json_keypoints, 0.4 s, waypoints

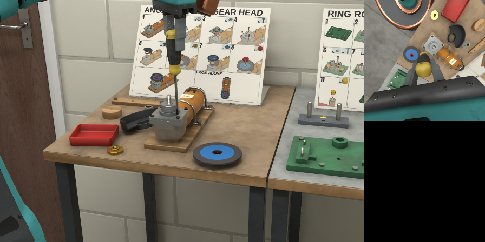R 333 -278 265, 0 0 -100, 82 58 0, 31. Camera -780 -347 532, 92 5 -38, 4 -100 -3
{"arm": {"points": [333.0, -278.2, 385.2, 312.3, -292.7, 265.2, 353.8, -263.2, 265.3]}}

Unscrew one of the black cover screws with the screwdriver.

{"arm": {"points": [332.8, -278.4, 385.1, 314.0, -270.2, 265.0, 352.3, -286.3, 265.1]}}
